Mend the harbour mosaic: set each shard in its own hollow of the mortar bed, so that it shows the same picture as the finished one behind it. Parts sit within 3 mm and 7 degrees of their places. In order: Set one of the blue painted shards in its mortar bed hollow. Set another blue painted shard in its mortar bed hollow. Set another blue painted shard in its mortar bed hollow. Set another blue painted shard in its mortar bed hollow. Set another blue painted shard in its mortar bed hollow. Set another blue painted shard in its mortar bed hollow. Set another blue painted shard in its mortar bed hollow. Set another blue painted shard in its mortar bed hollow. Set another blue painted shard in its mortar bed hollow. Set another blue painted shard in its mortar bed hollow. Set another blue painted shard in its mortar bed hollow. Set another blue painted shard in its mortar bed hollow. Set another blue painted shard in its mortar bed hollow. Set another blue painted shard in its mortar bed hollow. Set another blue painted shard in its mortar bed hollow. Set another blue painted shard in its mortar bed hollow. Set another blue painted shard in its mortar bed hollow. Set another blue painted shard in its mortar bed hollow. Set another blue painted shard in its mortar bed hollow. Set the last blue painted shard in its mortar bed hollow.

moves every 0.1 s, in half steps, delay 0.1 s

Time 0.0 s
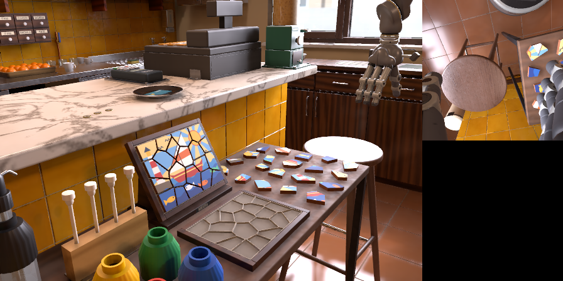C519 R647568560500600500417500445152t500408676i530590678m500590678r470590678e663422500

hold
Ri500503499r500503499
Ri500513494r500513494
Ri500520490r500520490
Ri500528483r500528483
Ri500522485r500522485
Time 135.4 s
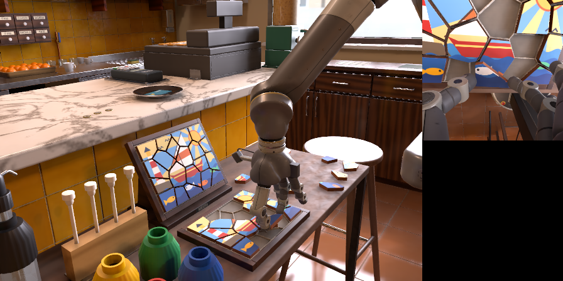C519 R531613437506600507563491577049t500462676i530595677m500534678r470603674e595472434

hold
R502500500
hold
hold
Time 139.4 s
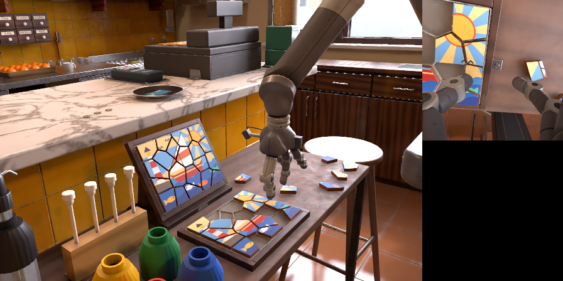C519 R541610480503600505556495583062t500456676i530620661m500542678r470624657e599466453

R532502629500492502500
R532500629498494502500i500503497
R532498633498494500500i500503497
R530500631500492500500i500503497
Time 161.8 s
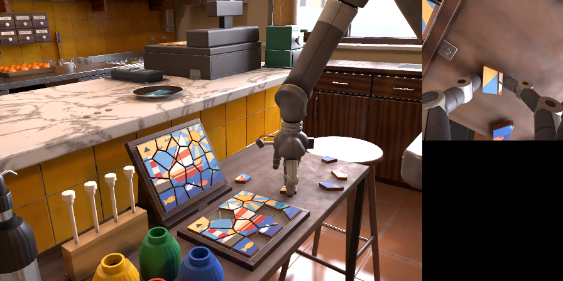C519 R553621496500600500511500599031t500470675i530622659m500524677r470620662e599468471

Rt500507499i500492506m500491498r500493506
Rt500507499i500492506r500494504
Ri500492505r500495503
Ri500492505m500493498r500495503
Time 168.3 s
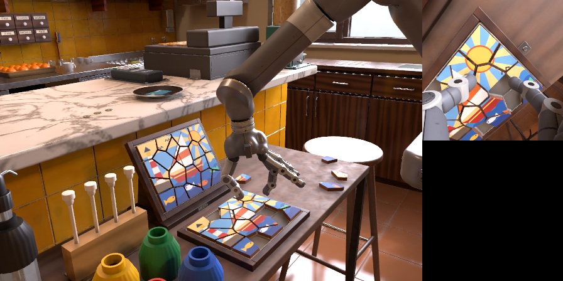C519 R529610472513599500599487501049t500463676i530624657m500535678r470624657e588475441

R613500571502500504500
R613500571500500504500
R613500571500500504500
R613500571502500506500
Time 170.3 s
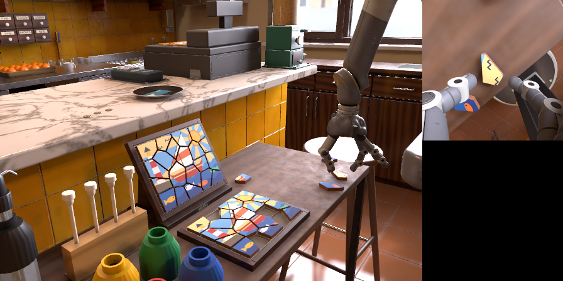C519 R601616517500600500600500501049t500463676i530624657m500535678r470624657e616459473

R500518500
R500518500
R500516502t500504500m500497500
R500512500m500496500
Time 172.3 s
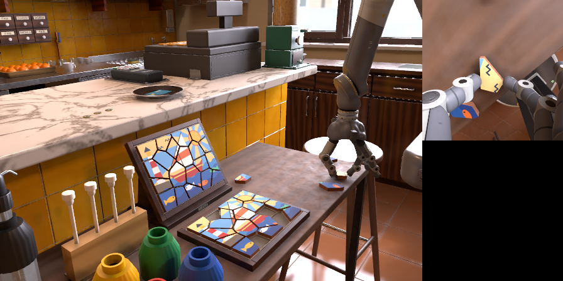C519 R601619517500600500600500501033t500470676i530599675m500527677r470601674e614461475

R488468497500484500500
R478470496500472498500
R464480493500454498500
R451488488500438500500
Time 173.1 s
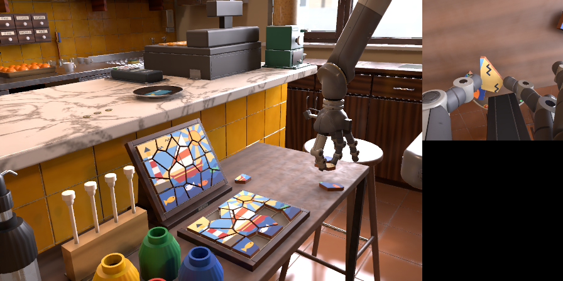C519 R586610513501600501577499564033t500471676i530598675m500527678r470599675e617458469

R432500471502406500500
R432498469502406500500
R432498467502406500500
R434500465502404502500
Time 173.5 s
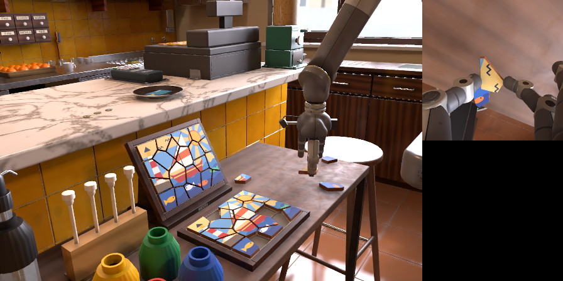C519 R571610507501600503514497599033t500471676i530598675m500527678r470599675e613460469

R437500463502406502500
R439498463502406502500
R439498461500406502500
R439500459500404502500
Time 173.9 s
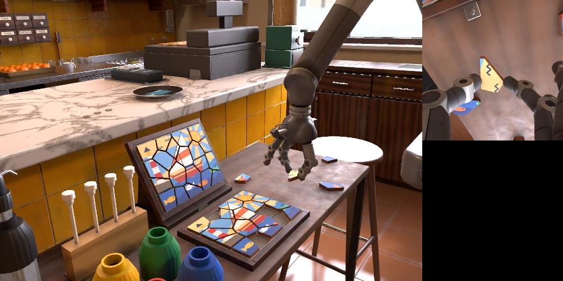C519 R555610498497600504437495577033t500471676i530598675m500527678r470599675e609462470

R439500457502404504500
R439500457502406504500
R441500457500406504500
R441500457498404502500
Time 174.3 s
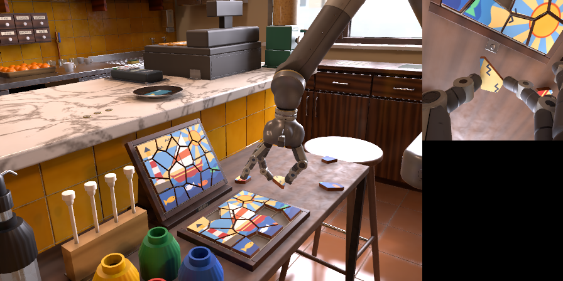C519 R543610490494600502403494524033t500471676i530598675m500527678r470599675e606464473

R443500456498404502500
R441500453498406504500
R441500455498406504500
R443498458498406504500
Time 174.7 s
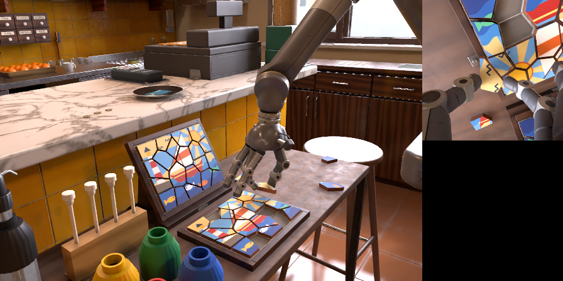C519 R530610479493600496412492453033t500471676i530598675m500527678r470599675e601468479

R441498455498404502500
R439500455498404502500
R439502455498406502500t500508498i500499500m500487496r500499500
R439502457498406502500
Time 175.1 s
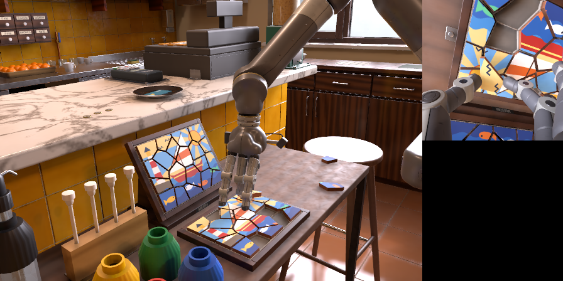C519 R517610470497600490467490406033t500471676i530598675m500527678r470599675e593477486

R439504457498406502500
R441506459498408500500i500498501r500497501
R447508464498418500500
R454508468500432502500
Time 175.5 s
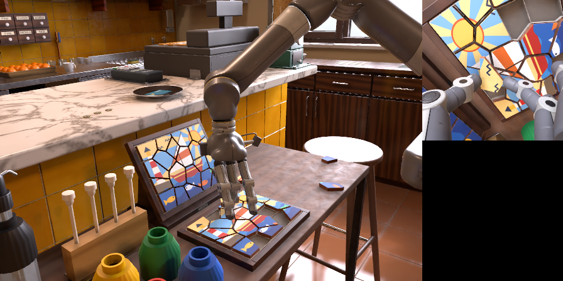C519 R502611460506599489544488411033t500471676i530596676m500527678r470596676e578493489

R466506477500448502500
R477504484500464500500
R486504493500480500500
hold
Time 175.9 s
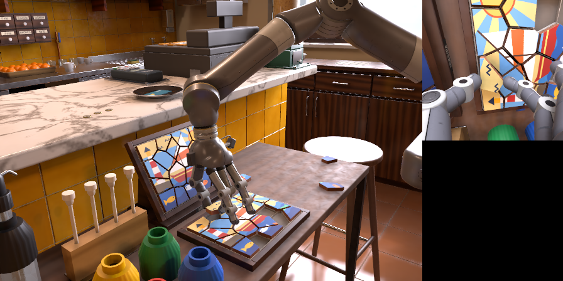C519 R495612455509599491571488430033t500471676i530595676m500527678r470595676e573498486

R500502500
R500500500500500502500
hold
hold
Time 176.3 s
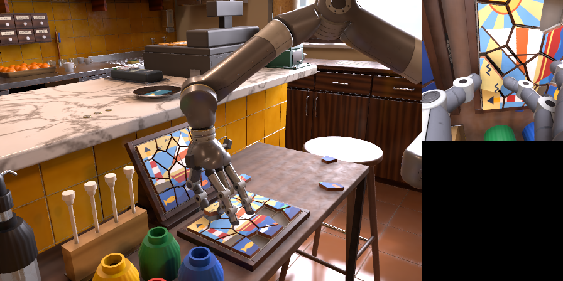C519 R495613455509599492573488433033t500471676i530595676m500527678r470595676e573499486

R502502500
R502504500
R502506500
R502508500
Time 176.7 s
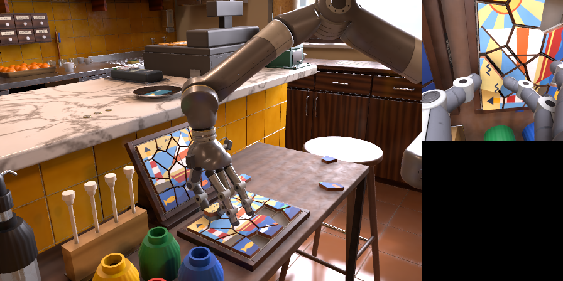C519 R495613455508599492573488433033t500471676i530595676m500527678r470595676e573499486

R500510500
R500508500
R500504500
R500502500t500506499m500490497
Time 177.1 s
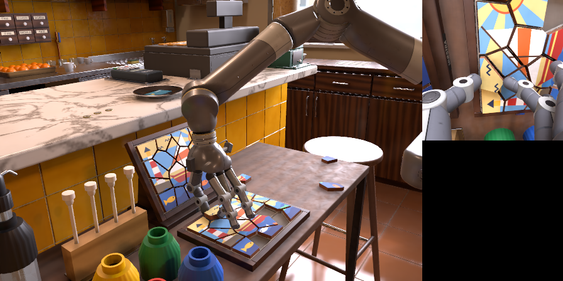C519 R495615455509599492573488433033t500471676i530595676m500527678r470595676e572500486

Rt500502499m500497499
Rt500499500m500501500
Rt500498500m500502500
Rt500497500m500503500
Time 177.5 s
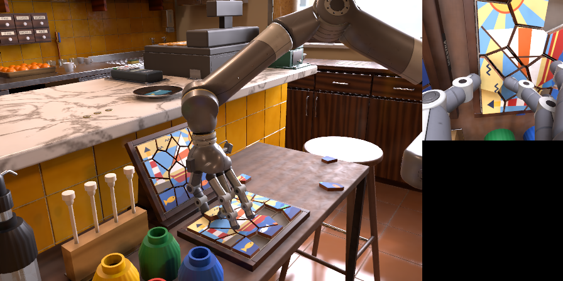C519 R495616455509599492573488433036t500469676i530595676m500528678r470595676e572500486

Rt500496500i500502499m500503500r500502499
Ri500515491m500503500r500515492
Ri500517491r500520489
Ri500516490r500519488
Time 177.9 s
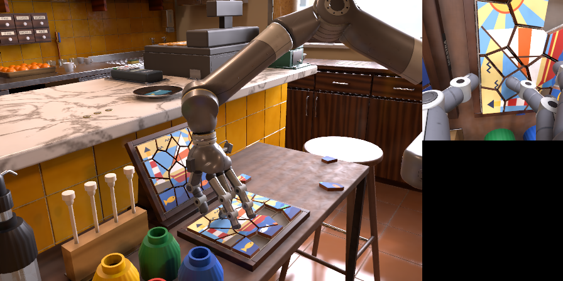C519 R495615455508599492573488433042t500466676i530606670m500532678r470608670e572500486

Ri500516489m500501500r500515489
Ri500512491r500510492
Ri500509492r500507494
Ri500504496
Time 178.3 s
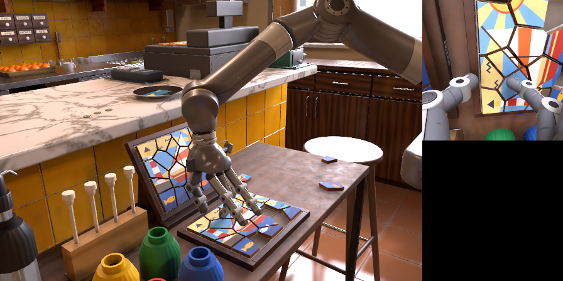C519 R495615455508599492573488433044t500465676i530622660m500532678r470622659e572500486

Rr500502498
R500494500
R500488500
R502484502
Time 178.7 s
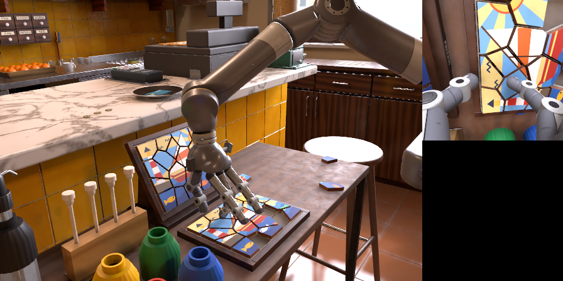C519 R495615455508599492573488433044t500465676i530624657m500532678r470624657e572500486

R506484504t500496500m500504500
R519484515500508498500
R534484531500516500500
R552488550500524502500
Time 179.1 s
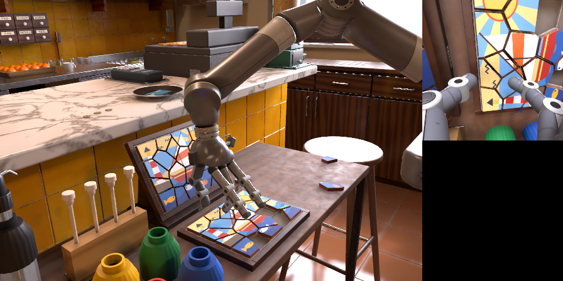C519 R499611458508599492569488429050t500462676i530624657m500536678r470624657e577495488

R569494565502532500500m500501500
R588498581502542500500
R599498592502548500500
R605498598502548500500
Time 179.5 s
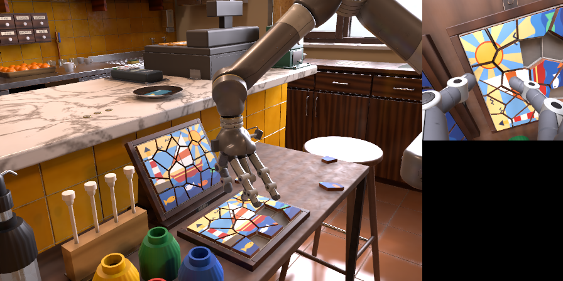C519 R514610473505600491549490413051t500461676i530624657m500536678r470624657e587485494

R605500598502550500500
R605500596504550500500
R607500598504550498500
R607500598504550498500
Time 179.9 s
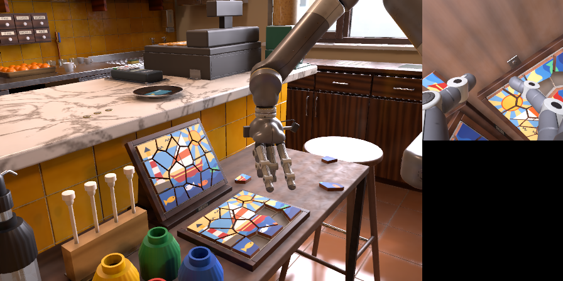C519 R537610494500600493513493401052t500461676i530624657m500537678r470624657e606473498

R605500598504550498500
R605500596504548498500
R605500596504548498500
R605502598502550496500
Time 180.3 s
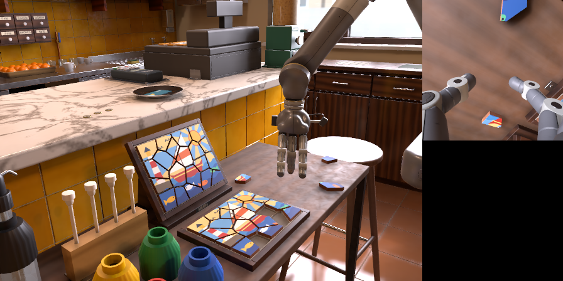C519 R564610518498600496470496405052t500461676i530624657m500537678r470624657e624465498

R605504598502550496500
R603508598504550496500
R601510594504548496500
R590514583502542498500
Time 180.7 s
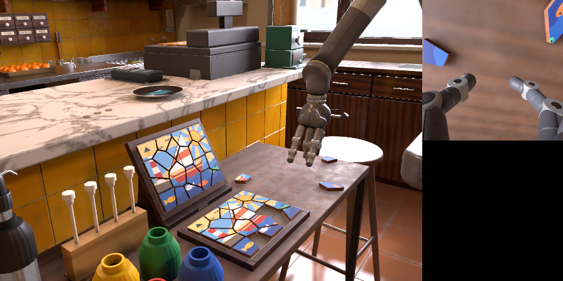C519 R584611537499600498440498420052t500461676i530624657m500537678r470624657e632464500

R577514572502536498500
R558512553502528496500
R537510535502518498500
R519510519502510498500
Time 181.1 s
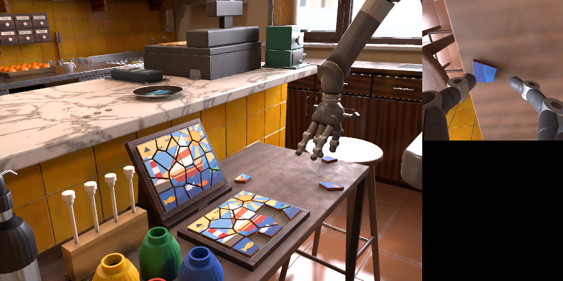C519 R600614551499600499422499438052t500461676i530624657m500537678r470624657e637466505

R509506509
hold
hold
R498500500
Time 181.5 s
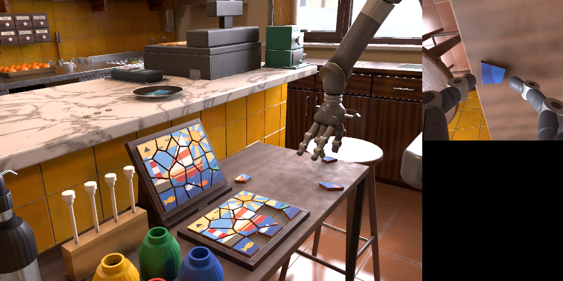C519 R602615553500600500420500440052t500461676i530624657m500537678r470624657e637466506

hold
hold
hold
R500504500
R500510498
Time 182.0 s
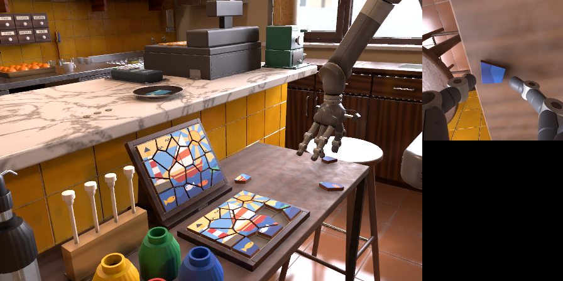C519 R601616553500600500420500440052t500461676i530624657m500537678r470624657e637467507

R500516498
R500518500
R502518500
R502516500t500504500m500496500
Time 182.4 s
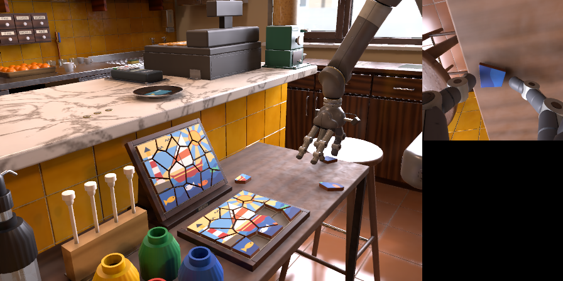C519 R601619552500600500420500440052t500461676i530624657m500537678r470624657e636468509

R500512500t500503499r500499501
R500508500t500506499i500495504m500492499r500495504
R500504500t500501500i500501500m500499500r500501500
Rt500504499i500499501m500495499r500499501
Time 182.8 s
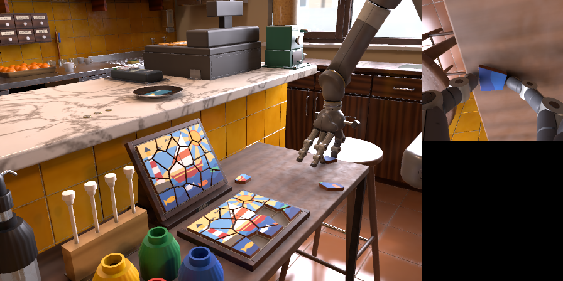C519 R601621553500600500420500440043t500465675i530622659m500532678r470622659e635469510

Rt500507499i500495505m500492498r500494505
Rt500508499i500492506m500489498
Rt500507499i500492506m500491498r500492506
Rt500508498i500491507m500491498r500492506
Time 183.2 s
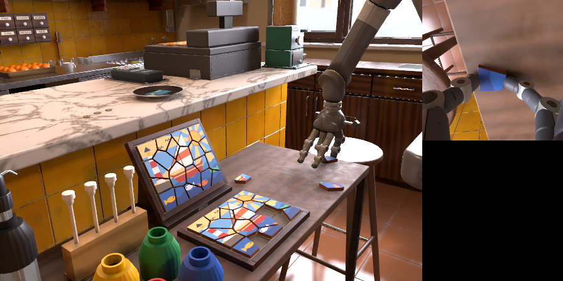C519 R602621553500600500420500440036t500468675i530616664m500528677r470617663e635469510

Ri500496503r500492505
Ri500498501r500492505
Rt500508499r500492505
R498490498r500492505
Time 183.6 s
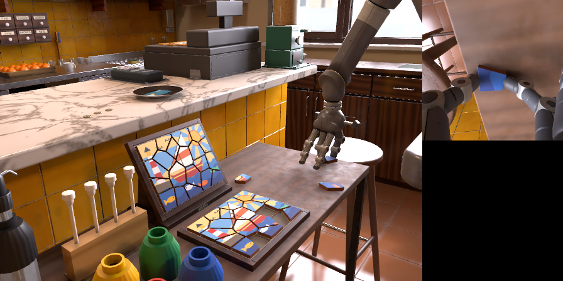C519 R602621553500600500420500440036t500468675i530608670m500528677r470608669e635469510

R498476498i500496502r500492505
R500468498t500506498i500494503m500492498r500493504
R498464496500502500500t500503499m500496499r500496502
R489466483500506500500m500497499r500501499
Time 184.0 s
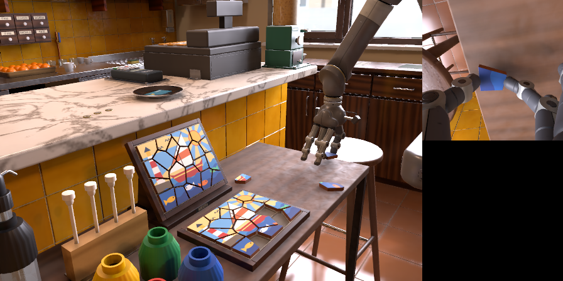C519 R601615552500600500420500440036t500468676i530603672m500528677r470598675e637466506

R478470468500510502500i500500499r500505497
R466480447498516502500i500502498r500507496
R453488432498524502500i500503498m500495499
R438496413498530502500t500504499i500502499m500494499r500502499
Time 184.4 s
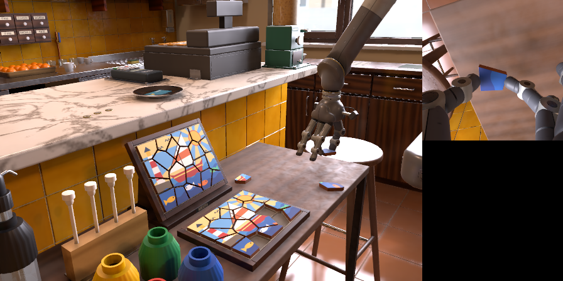C519 R594610541499600500413499451037t500468675i530604671m500529677r470604672e635462498

R429498400498532502500t500505499i500498501m500493498r500498501
R422500394500536502500i500494503m500492498r500495503
R420500392500536504500t500506499i500494504m500491498r500494503
R420500392498536504500t500507498i500495503m500490497r500494503
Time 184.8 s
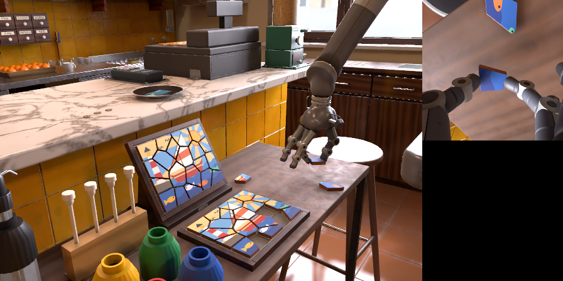C519 R579610522498600500404498472036t500469676i530601673m500528677r470601673e628460490

R420500392498538504500i500495502r500495502
R420500392498538506500t500508498i500496502m500489497
R420498392498536506500r500498501
R424498394498536504500
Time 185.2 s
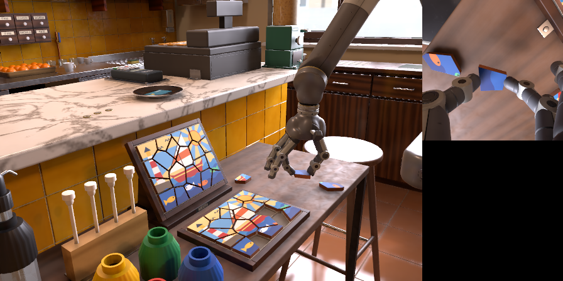C519 R561610498495600501400495501036t500469675i530596676m500528677r470596676e619460480

R426500394500536504500
R428500392500534506500
R430500390500534506500
R434500389500536504500
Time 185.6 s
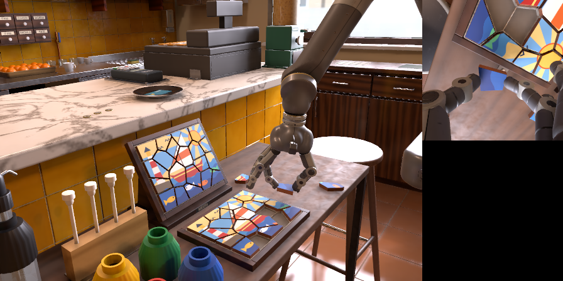C519 R545610474492600502404492527035t500469675i530595676m500528677r470595676e610461470

R435502385500536504500
R437504383502536504500
R443504383502536504500
R452504394500532504500
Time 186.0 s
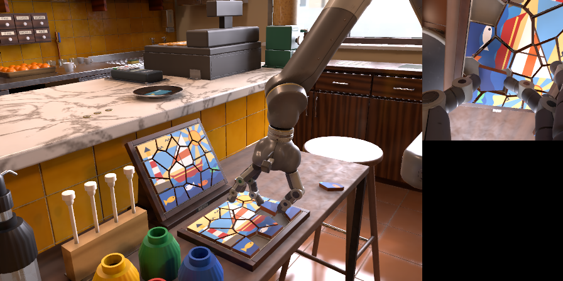C519 R529611446492599506417489555035t500469675i530595676m500528677r470595676e598467451

R463506409500526502500
R473506432500520502500
R482506450500514502500
R490504473500508502500
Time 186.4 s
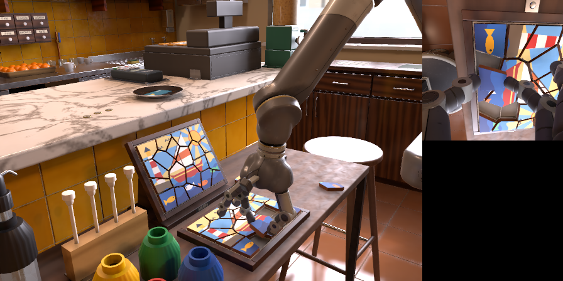C519 R522612431492599508427488567035t500469676i530595676m500528677r470595676e594471442

R495502490t500507498i500499500m500491498r500499500
Rt500504499m500494499
Rt500503500i500504498m500496500r500504498
R502500500i500508496r500508496
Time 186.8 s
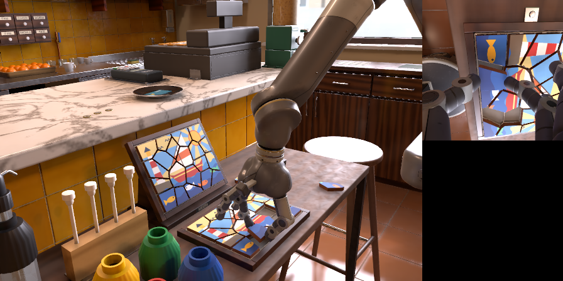C519 R521613429491599508429488569037t500469676i530595676m500529678r470595676e593472440

Ri500510495m500495499r500509496
Rt500503499i500508496r500508496
R502500498500502500500
R502504498
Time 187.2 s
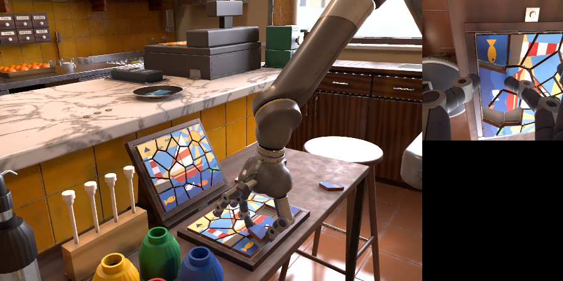C519 R521613429491599508429488569037t500469676i530604671m500529678r470604672e593472440

R502508498500502500500i500502499r500502499
R502510500
R502508500
R500508500
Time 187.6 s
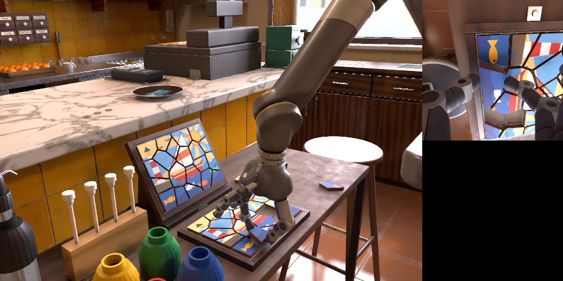C519 R522614428491599508430488570037t500469676i530607670m500529678r470607670e592473439

R500506500
R500504500m500496499
Rt500501500m500498500
Rt500499500m500501500
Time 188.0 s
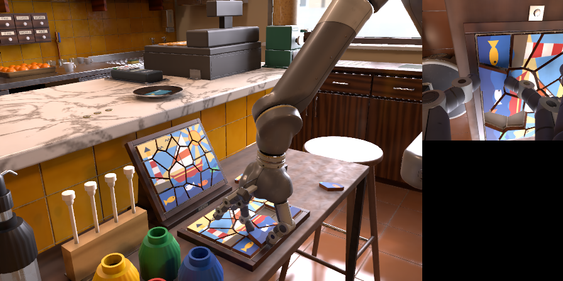C519 R522616428491599508430488570037t500469676i530607670m500529678r470607670e592473439

Rt500498500m500502500
Rt500496500m500503500
Rt500496500m500504500
Rt500496500m500503500
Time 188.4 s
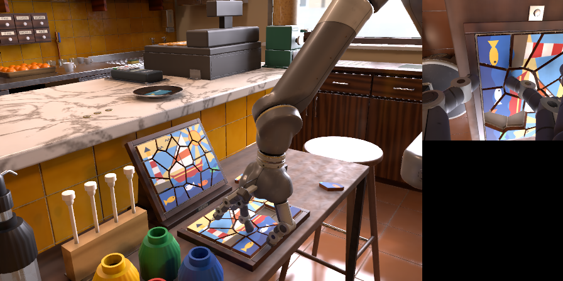C519 R522616428491599508430488570041t500466676i530607670m500531678r470607670e592473439

Rt500497500
Ri500507496r500507496
Rt500499500i500512492r500512492
Rt500501500i500513491r500513491
Ri500507494r500507494
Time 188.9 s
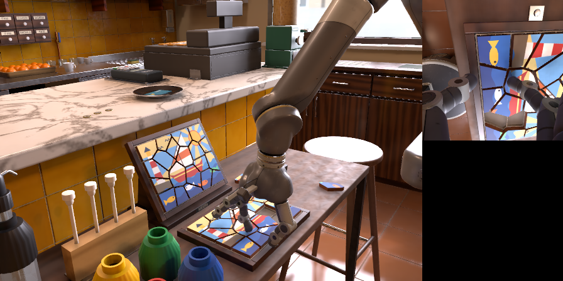C519 R522616428491599508430488570047t500463676i530616665m500534678r470616665e592473439

Ri500506495r500505496
Ri500505495r500505496
R500494502
R500488502r500504496
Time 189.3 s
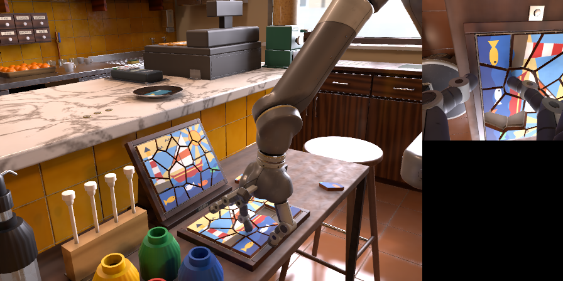C519 R522616428491599508429488570046t500464676i530623659m500534678r470622660e592473439

R502484502i500503497
R502484502t500499500i500503497m500501500
R501484516i500503497r500501499
R501484534
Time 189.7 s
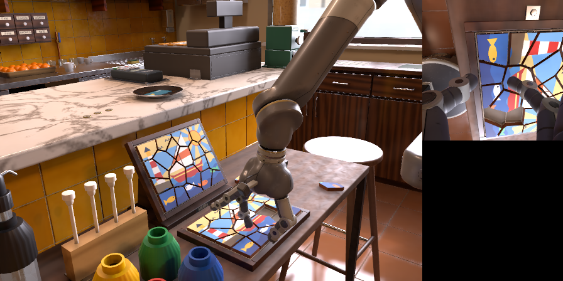C519 R522612429491599508429488570047t500464676i530619662m500534678r470624657e594471440

R508488559498498498500i500503497
R516492577i500503497
R529496596498496498500
R542500613498496496500i500505496
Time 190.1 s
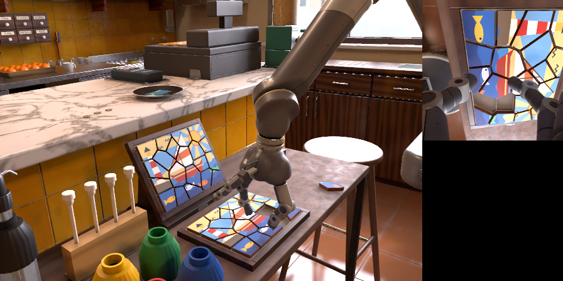C519 R524610440492599507429489569047t500463676i530616664m500534678r470624657e596469446

R549500622496496496500
R553500624496496496500i500505496
R551498624496496496500i500505496
R545500626498496496500i500504496
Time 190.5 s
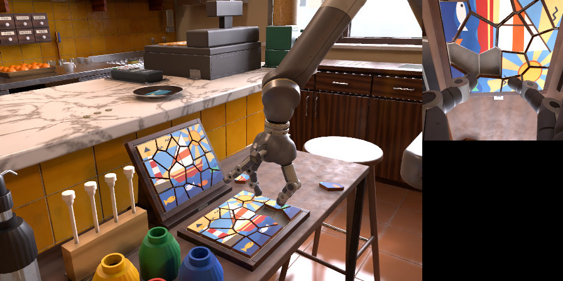C519 R534610466494600505426493567048t500463676i530620661m500534678r470624657e601465460

R526502630498496496500
R508504631498494496500i500504496
R475508624498494496500
R446510610498496496500
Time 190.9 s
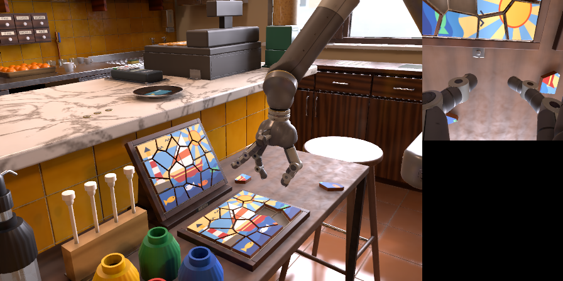C519 R540611498497600502423497564048t500463676i530621661m500534678r470624657e602467477

R429514587498496496500
R427514561
R437512537500498500500
R452512522
